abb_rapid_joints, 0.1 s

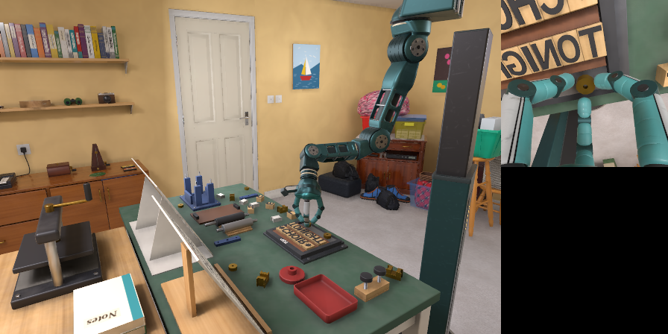R joints -53 12 77 37 -72 112, 274 358 42, 0 1 -100, 42 -91 -1, 30, tips 0 -23 152, 20 11 151, -20 12 152. Torso joints 840. Base. Camera -231 1276 526, 62 -74 -26, -77 -64 -3
MoveAbsJ [-52.5,12.3,77.4,37.0,-72.2,111.7], vmax, fine, tool0;
g_MoveTo 29.7;
Set_thumb [0.0,-23.2,151.7];
Set_index [19.7,11.4,151.4];
Set_middle [-20.3,11.7,151.5];
Set_torso [840.4];
Set_base [0.0,0.0,0.0];

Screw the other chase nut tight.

MoveAbsJ [-53.2,12.1,82.9,35.9,-76.1,115.5], vmax, fine, tool0;
g_MoveTo 40.3;
Set_thumb [0.0,-31.2,152.7];
Set_index [26.7,15.4,152.4];
Set_middle [-27.3,15.7,152.5];
